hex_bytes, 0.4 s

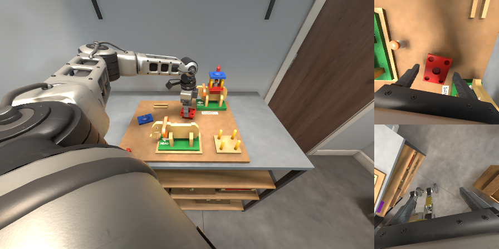R 433 159 -43, 0 100 0, 72 0 -69, 110. L 5 396 510, 0 100 0, 20 0 98, 82. Base. Head 44 45. Camera 1319, 0 71 71, 100 0 0

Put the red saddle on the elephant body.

8008008008008008000007F87FE8BA800800800405800800800800800
